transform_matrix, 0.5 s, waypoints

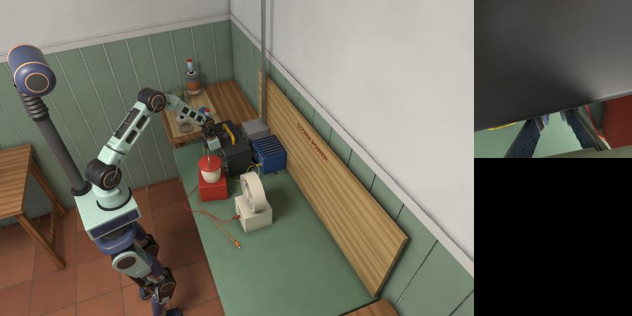R 610 142 863, 15 -2 -99, -16 -99 0, 12. Base. Camera 40 -1100 2149, 35 64 -69, 85 -53 -5
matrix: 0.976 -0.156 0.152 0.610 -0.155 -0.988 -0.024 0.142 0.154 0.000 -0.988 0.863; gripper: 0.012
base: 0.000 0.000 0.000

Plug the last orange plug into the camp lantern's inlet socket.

matrix: 0.970 -0.168 0.176 0.585 -0.169 -0.986 -0.006 0.120 0.174 -0.024 -0.984 0.988; gripper: 0.030
